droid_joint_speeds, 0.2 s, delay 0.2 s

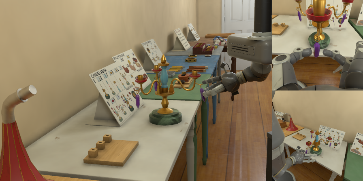R joints 27 72 6 127 83 74 -131, 456 127 950, 43 81 -40, 88 -48 -2, 31, tips 0 -29 158, 30 119 162, 0 26 160, -30 117 163. Torso joints 975. Base. Camera -1049 804 1374, 95 -21 -24, -23 -97 -5

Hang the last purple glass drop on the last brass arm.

[0.16, -0.19, -0.13, 0.13, -0.30, 0.04, 0.08, 0.70, 0.000, -0.042, 0.008, 0.000, 0.000, 0.000, 0.000, 0.056, 0.021, 0.000, 0.000, 0.000, 0.000, 0.000, 0.000, 0.00]
